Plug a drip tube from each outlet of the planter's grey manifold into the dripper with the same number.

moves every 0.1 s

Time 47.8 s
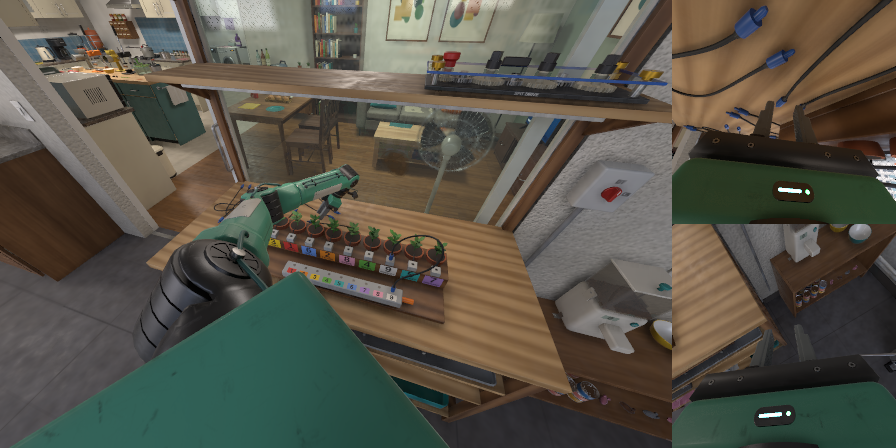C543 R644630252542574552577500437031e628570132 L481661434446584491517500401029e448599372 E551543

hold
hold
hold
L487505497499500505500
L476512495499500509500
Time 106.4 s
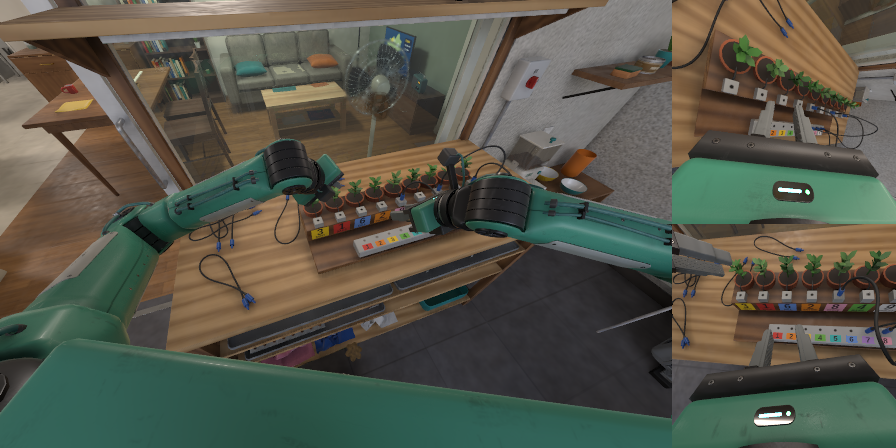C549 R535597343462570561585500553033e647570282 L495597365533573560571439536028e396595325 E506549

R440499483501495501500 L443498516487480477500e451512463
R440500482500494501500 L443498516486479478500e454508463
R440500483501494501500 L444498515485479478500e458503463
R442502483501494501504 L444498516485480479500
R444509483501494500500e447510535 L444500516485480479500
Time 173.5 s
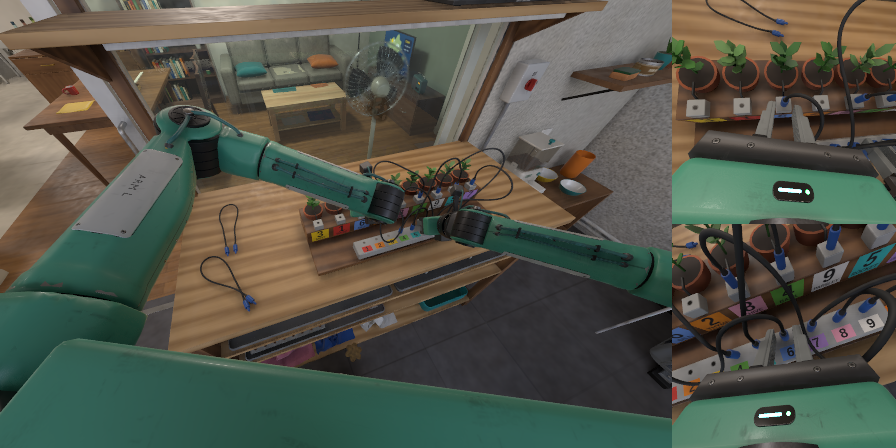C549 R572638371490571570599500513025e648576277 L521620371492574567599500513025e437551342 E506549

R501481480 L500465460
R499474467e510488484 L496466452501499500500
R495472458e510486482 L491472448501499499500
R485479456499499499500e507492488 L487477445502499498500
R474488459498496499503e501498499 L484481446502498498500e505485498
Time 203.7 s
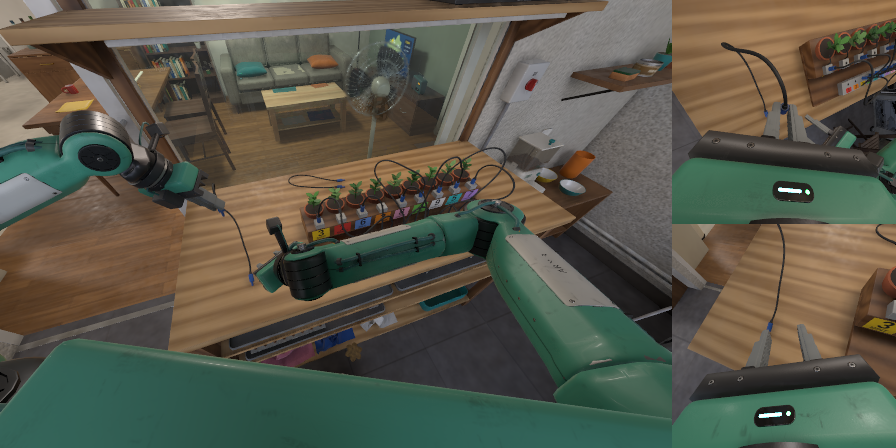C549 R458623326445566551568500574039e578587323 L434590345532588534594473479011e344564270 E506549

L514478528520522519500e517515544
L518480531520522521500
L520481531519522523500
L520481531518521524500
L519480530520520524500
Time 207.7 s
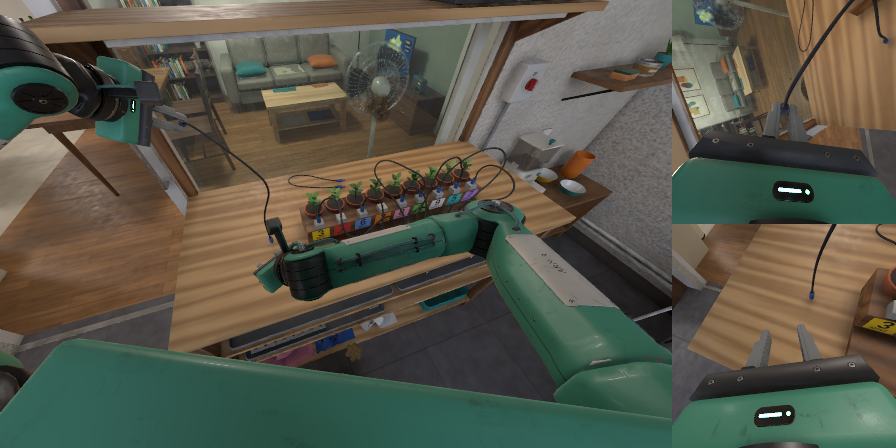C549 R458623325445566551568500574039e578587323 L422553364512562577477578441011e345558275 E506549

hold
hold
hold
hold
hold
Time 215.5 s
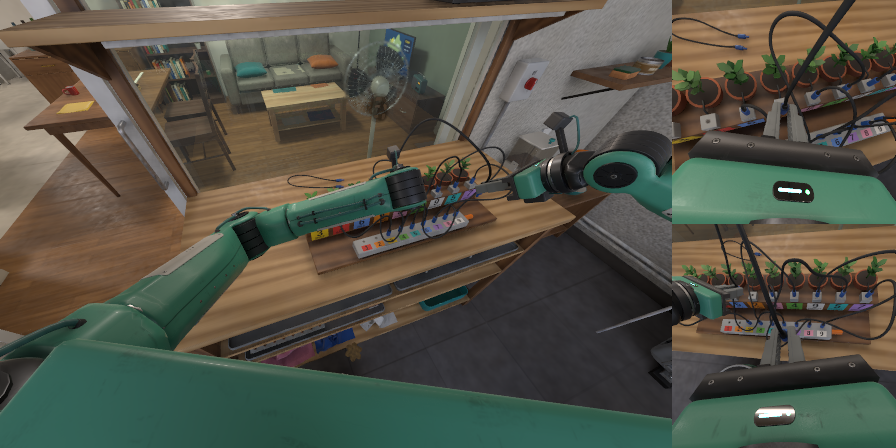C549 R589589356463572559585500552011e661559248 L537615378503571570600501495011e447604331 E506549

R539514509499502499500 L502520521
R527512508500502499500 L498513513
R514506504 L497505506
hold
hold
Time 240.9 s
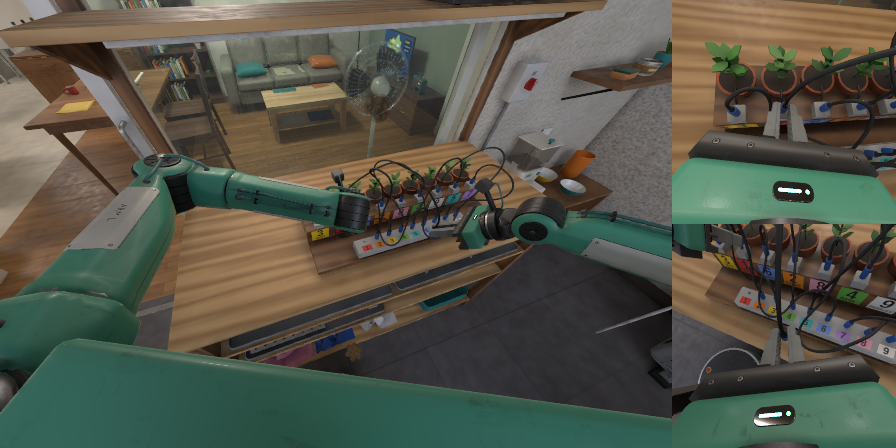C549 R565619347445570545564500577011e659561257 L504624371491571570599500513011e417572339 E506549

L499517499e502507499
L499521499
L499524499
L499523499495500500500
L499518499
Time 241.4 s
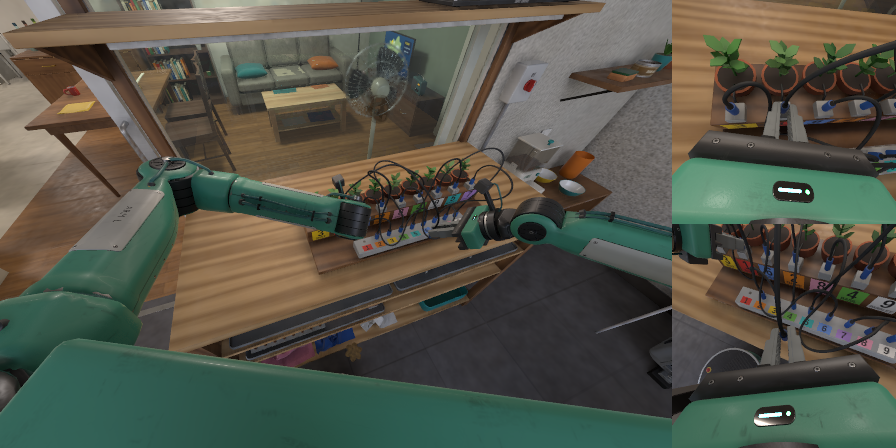C549 R565619348445570545564500577011e659561258 L504627372490568573599500514011e418574340 E506549

L499513499
L499506499
L499501499
L500497499
L500496499
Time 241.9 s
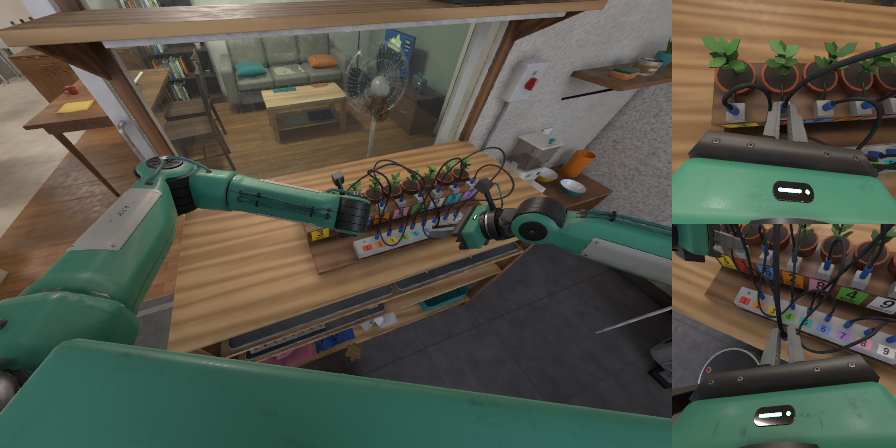C549 R565619347445571545564500577011e659561256 L504626371490571570599500513011e417573339 E506549

hold
hold
hold
L500498499501500499514
L500499499
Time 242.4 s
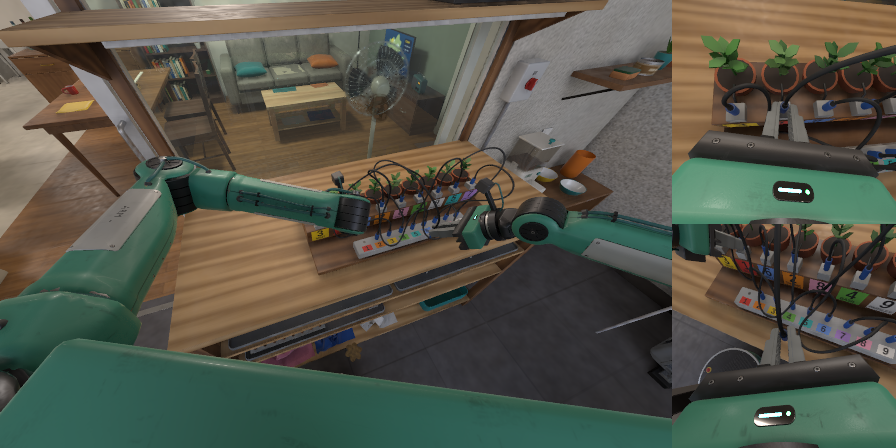C549 R565619347445571545564500577011e659561256 L504626371491571569599500513024e417573339 E506549

hold
R498498499 L499499497
R492487498500504500500 L499491490e502492502
R485476495499508499500 L500481482e504490502
R475475492499512499500 L501469473e505489502
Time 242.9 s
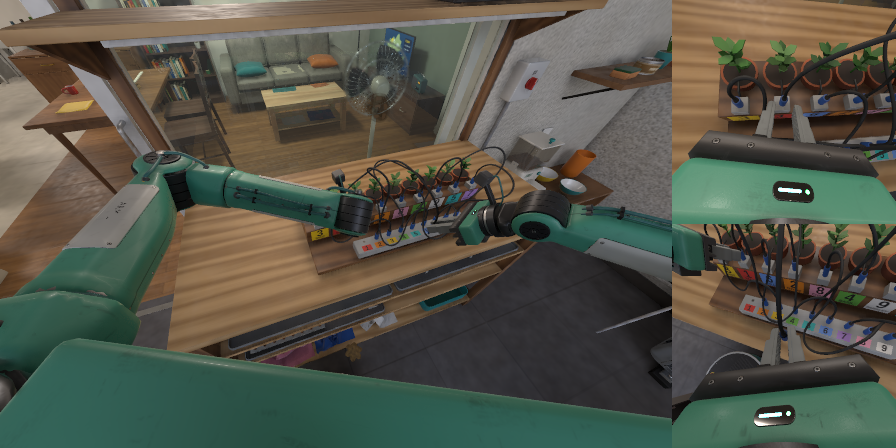C549 R561612345450571549570501571011e659560257 L504620365491571570599499513025e417571339 E506549

R467481490499516499500 L499460467e505482503
R460502489499517499500 L494455470e500472503
R455521489500518499500 L488451476e496449501
R453531489501518500500 L482452481499501501500e490430495
R453533491502517501500 L476457485499502501500e479439489
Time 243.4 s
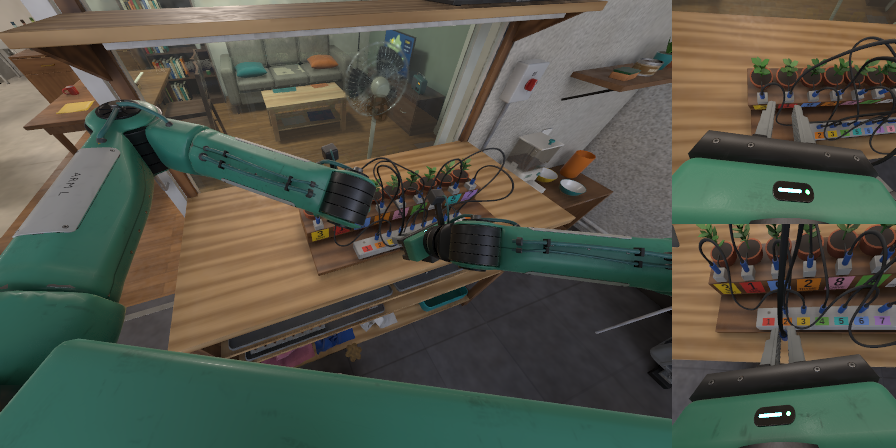C549 R538620340469572562589500545011e647567281 L499595352492571570599500512025e416548339 E506549

R458530502501514501500 L467472493499504500500e460470484
R464524516501511501500 L458486501498507500503e443492479
R472519528 L449502508498509500500e430506471
R482511532501502500500 L446511512498511500500e423513461
R490505525 L445514512498512500500e425519452
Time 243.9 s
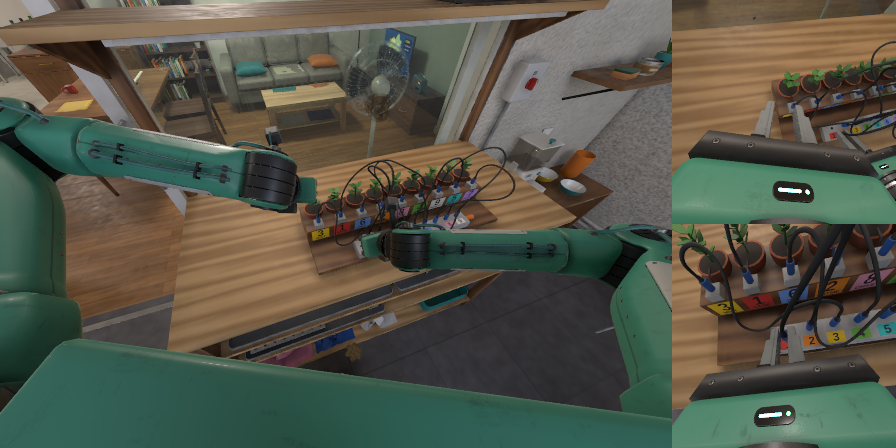C549 R523630352477571567595500532011e628581301 L474593355503574568600500495028e385542324 E506549

R495502515 L445515512499512500500e429519444
R499500506 L446515512499512500500e438517439
L447516512499512500503e447518437
L453519512500510500500e462517446
L460523510500508500500e473514456
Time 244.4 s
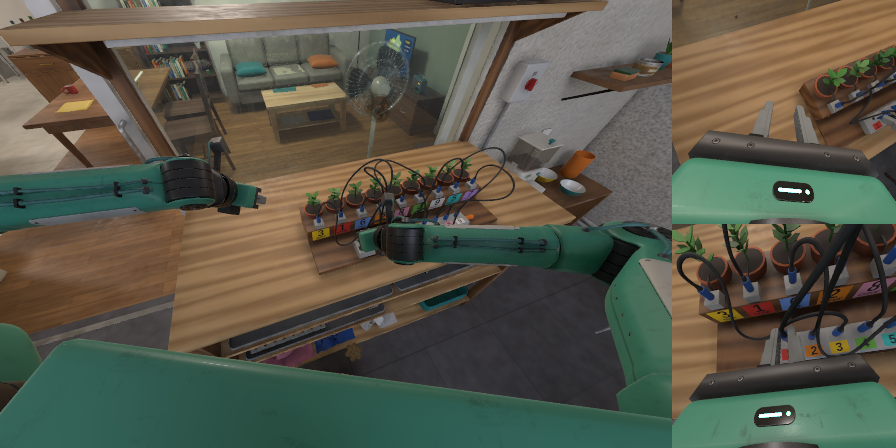C549 R522631355477570567595500533011e626582303 L446604362517574564597500474031e353553292 E506549

L475525506500506500500e486510474
L488522503500503500500
L497512500
R501499499
hold
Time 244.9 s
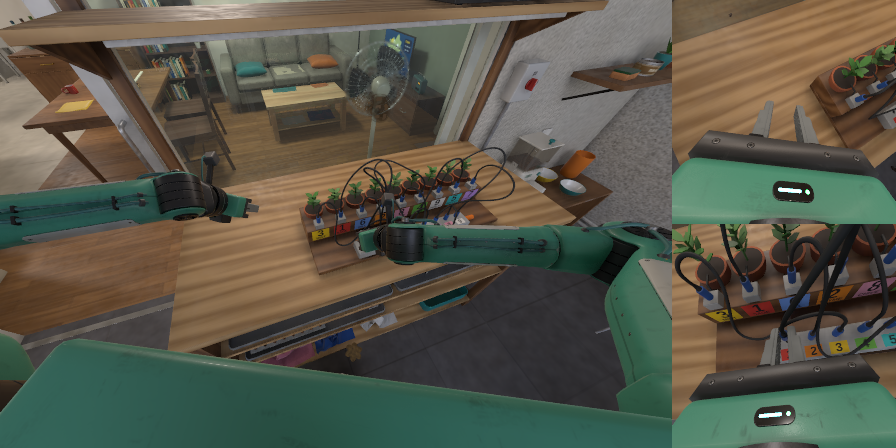C549 R522631355477570567595500533011e626581303 L440611363520575563595500470031e348556284 E506549

hold
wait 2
R502500499
L502498499
R502499499
hold
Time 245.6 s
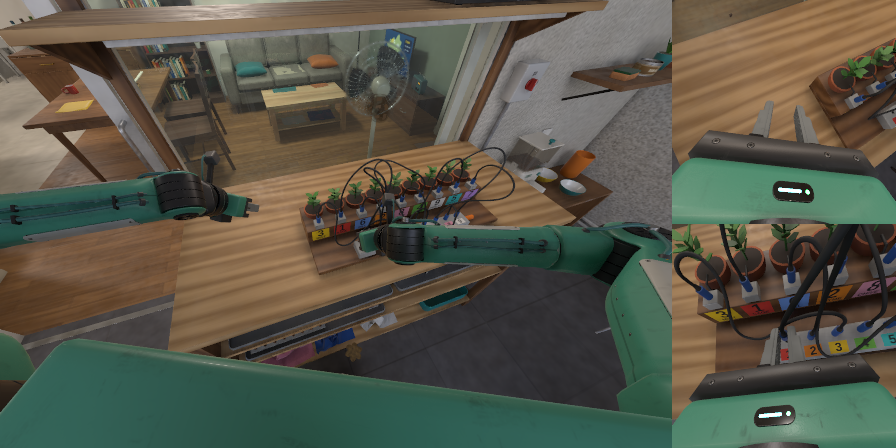C549 R522631355477570567595500533011e626581303 L440611363520575563595500470031e349556285 E506549

hold
hold
R501504498
R501509498
R502509499
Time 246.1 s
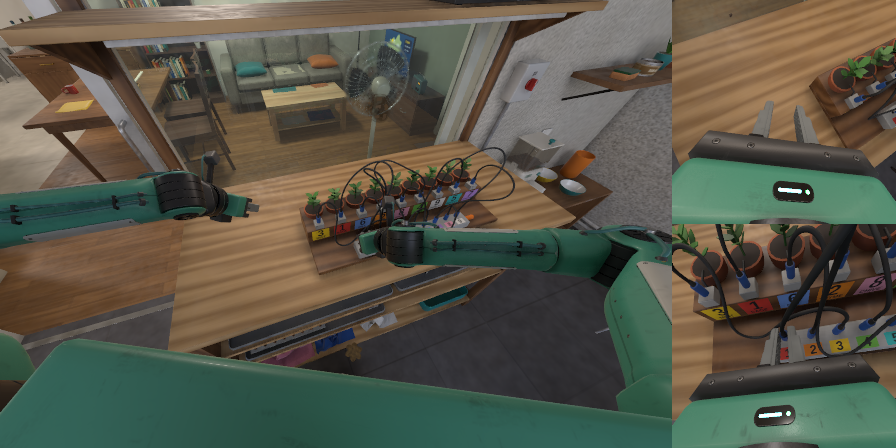C549 R523634355477570567595500533011e627583302 L441611363520575563595500470031e349556285 E506549

R501507499
R501506499 L501499499
R501506499
R501505499
hold
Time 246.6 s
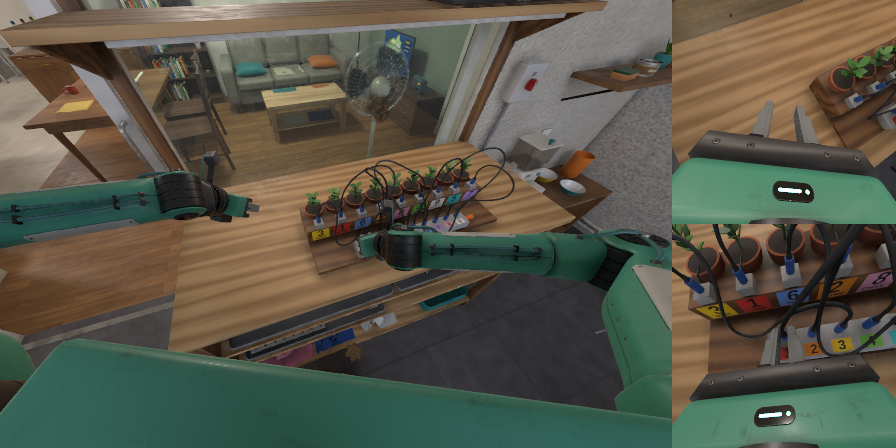C549 R523636355477570568595500533011e626585302 L441611364520575563595500470031e349556285 E506549

hold
R501503499
R501504499
R501510499
R501516499
R501519499
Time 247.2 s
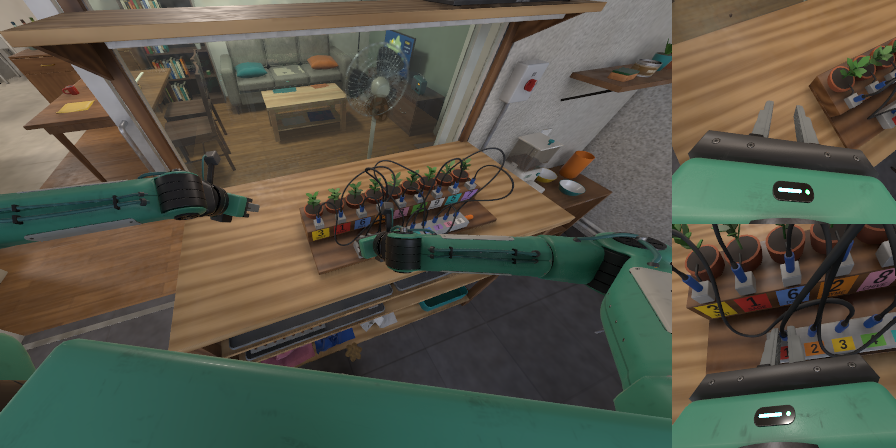C549 R523638356476568569595500533011e626586302 L441611364520575564595500470031e349556286 E506549

R501521499
R501519499
R502518499
R502512499
R502506499
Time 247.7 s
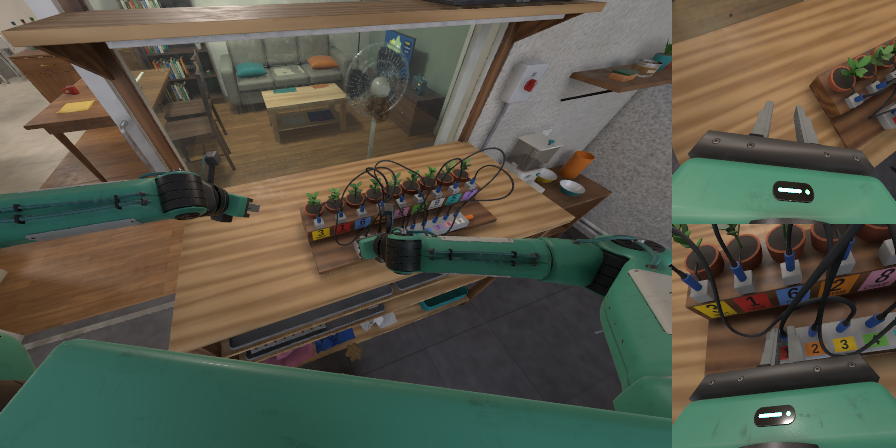C549 R523638356476568569594500533011e627587301 L441611364520575563595500470031e349556286 E506549

R501501499
R501497498
R501496498
hold
hold
hold
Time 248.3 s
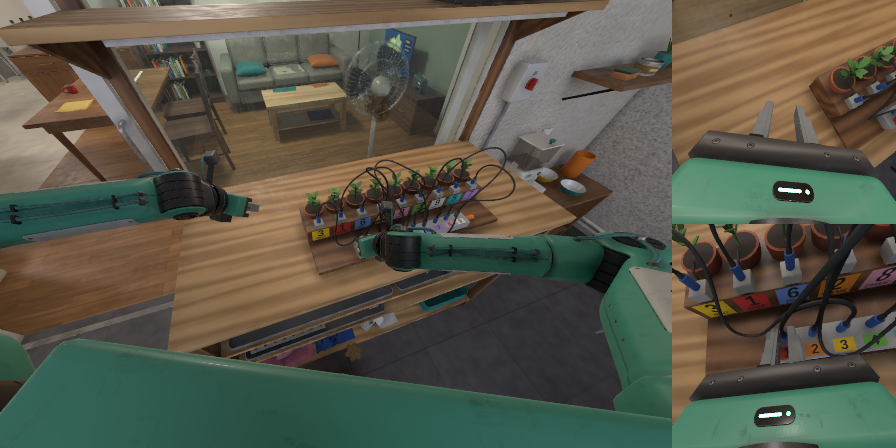C549 R522637355477570567595500533011e626586301 L441611363520575563595500470031e349556284 E506549

R502498498500500500514
R502499498
hold
R501500498
R503492492e503493500
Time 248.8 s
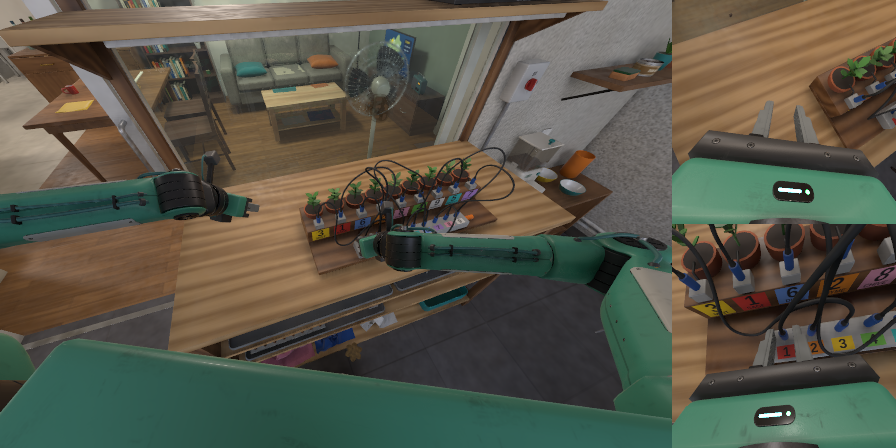C549 R523637355477571567595500533025e626586301 L441611363520575563595500470031e349556285 E506549

R506483483e508489497
R511473474e513486493
R516467469e518482489
R523466471
R530469478
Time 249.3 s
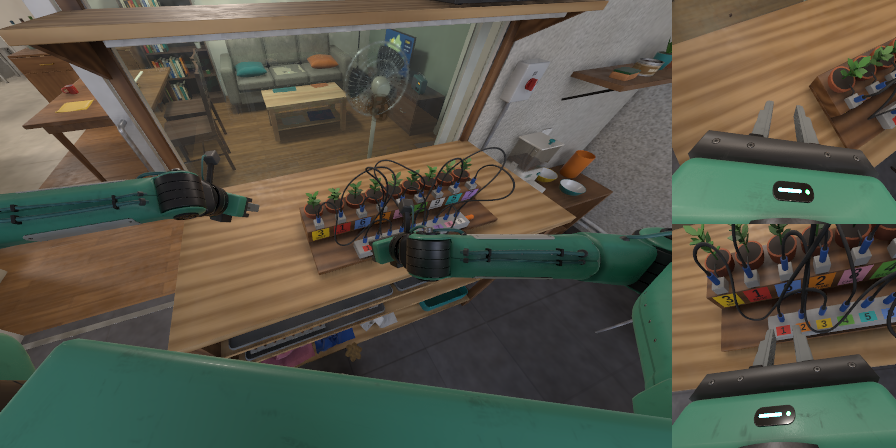C549 R530623342477570567595500533025e635578295 L441611363520575563595500470031e349556285 E506549

R539475489
R545481498
R549485503e533479451
R548487506e531479450
R540489506
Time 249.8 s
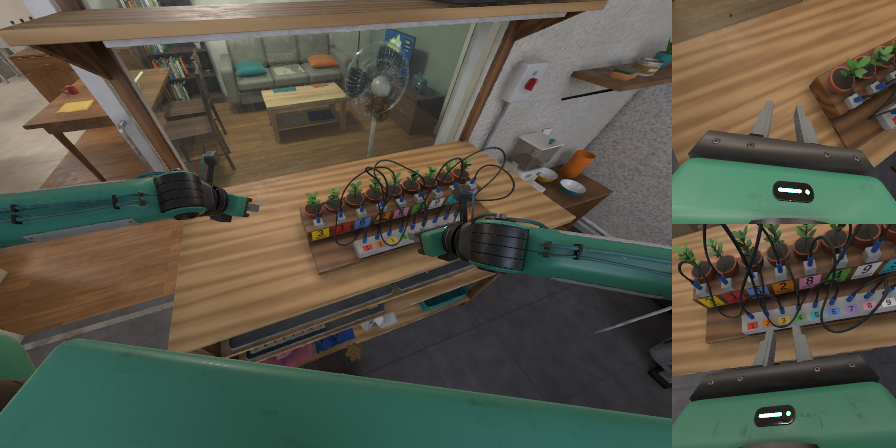C549 R554612341477571567595500533025e653566271 L440611364520575563595500470031e348556285 E506549

R529492504
R515496502
hold
hold
hold
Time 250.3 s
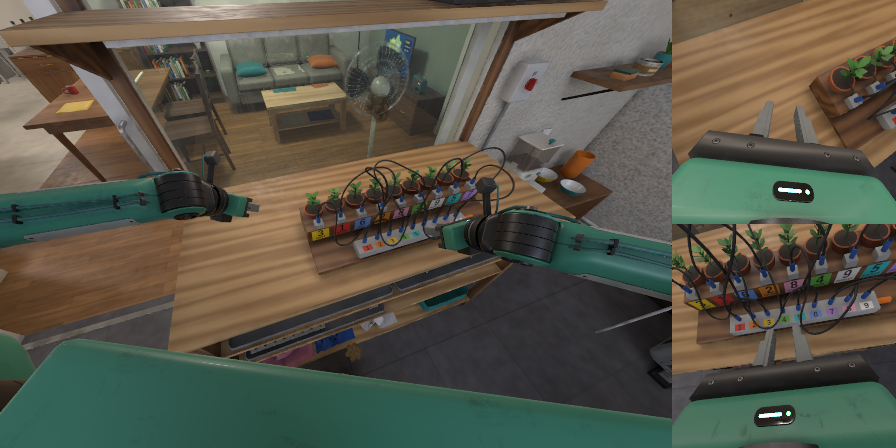C549 R562611343477571567595500533025e657564263 L441611364520575563595500470031e349556285 E506549

hold
hold
hold
hold
hold
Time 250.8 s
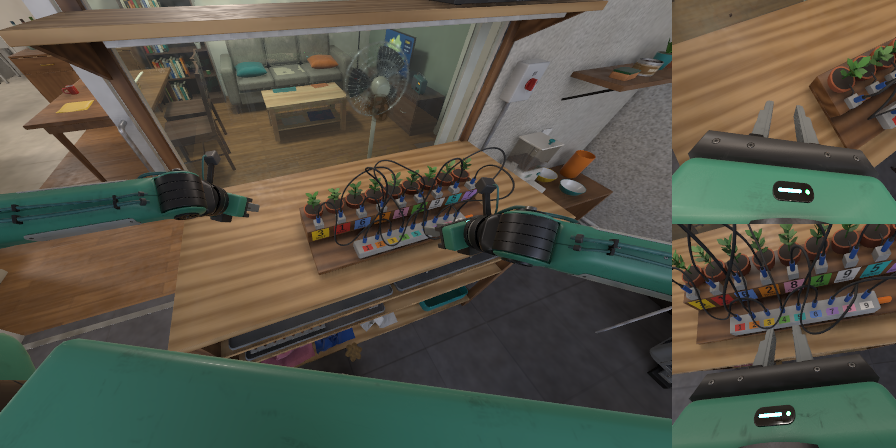C549 R562611342477571567595500533025e657564263 L441611364520575563595500470031e349556285 E506549

hold
hold
hold
hold
hold
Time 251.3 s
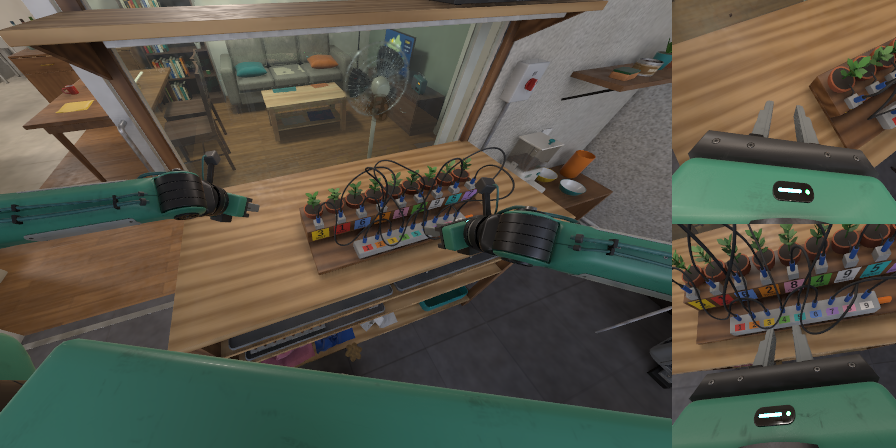C549 R562611342477571567595500533025e657564263 L441611364520575563595500470031e349556285 E506549

done
